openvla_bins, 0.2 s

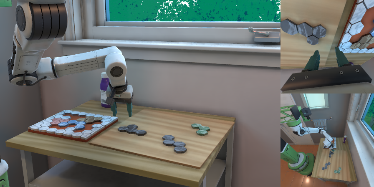R -71 76 1341, 8 77 63, -99 -3 16, 52. Base. Camera 496, -2 -96 -27

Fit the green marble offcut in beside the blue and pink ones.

165 128 124 130 118 126 141 128 128 128
